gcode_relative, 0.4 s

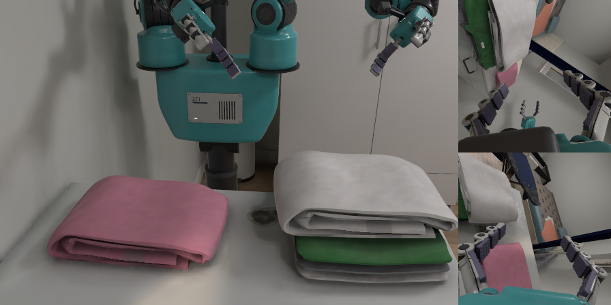R 571 94 339, 73 52 -44, 66 -40 63, 112. L 410 459 308, 85 -41 -34, 52 50 69, 112. Camera 1425 221 568, -89 -12 -45, -12 99 -2

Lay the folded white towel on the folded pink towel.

T1 G91 G1 X-21.7 Y35.5 Z-25.9 A-14.6 B-7.6 C1.8 S109.0
T2 G91 G1 X26.9 Y31.8 Z-12.2 A15.8 B-3.5 C0.3 S109.0
